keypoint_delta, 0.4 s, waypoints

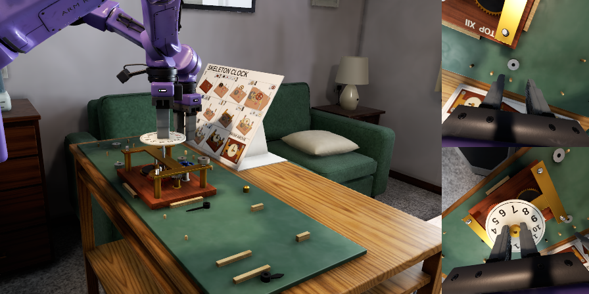R -132 236 866, 0 100 0, -17 0 99, 20. L -98 293 1053, 0 100 -1, -70 0 72, 40. Base. Camera 1179, 1 30 95, 100 -3 0

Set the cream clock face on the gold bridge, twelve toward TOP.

R500507499496499520503500481 L500500500 B500500500
